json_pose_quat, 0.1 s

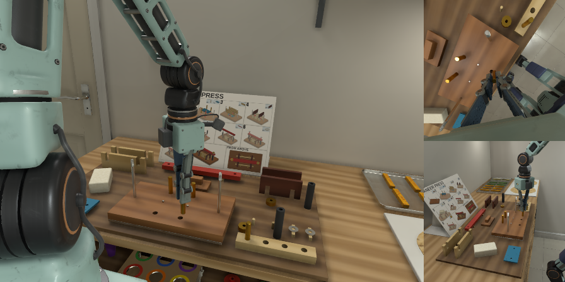R 375 -51 119, -1 0 -100, -71 -70 1, 10. Base. Camera -159 -254 466, 91 23 -35, 26 -97 3
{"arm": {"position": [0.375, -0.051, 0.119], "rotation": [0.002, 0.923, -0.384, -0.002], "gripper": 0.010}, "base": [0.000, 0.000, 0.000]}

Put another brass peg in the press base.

{"arm": {"position": [0.379, -0.042, 0.113], "rotation": [-0.002, 0.923, -0.385, -0.001], "gripper": 0.000}}
